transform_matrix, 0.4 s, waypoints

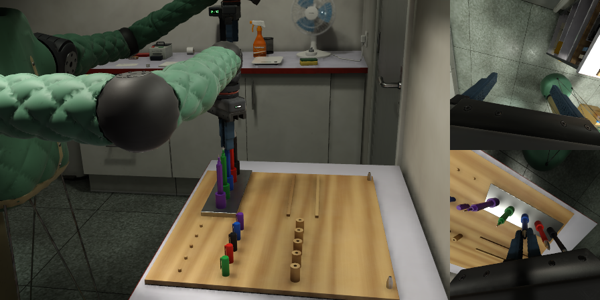R 620 76 147, 0 0 -100, -66 75 0, 10. L 538 692 320, 0 0 -100, 0 -100 0, 110. Base. Camera 842 -1095 555, -18 92 -34, 98 18 -4
right matrix: -0.754 -0.657 -0.005 0.620 -0.657 0.754 0.002 0.076 0.002 0.005 -1.000 0.147; gripper: 0.010
left matrix: 1.000 0.001 -0.001 0.538 0.001 -1.000 -0.001 0.692 -0.001 0.001 -1.000 0.320; gripper: 0.110
base: 0.000 0.000 0.000

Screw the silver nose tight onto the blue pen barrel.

right matrix: -0.998 -0.059 -0.004 0.620 -0.059 0.998 0.002 0.076 0.004 0.002 -1.000 0.147; gripper: 0.000
left matrix: 1.000 0.001 -0.001 0.538 0.001 -1.000 0.000 0.692 -0.001 0.000 -1.000 0.320
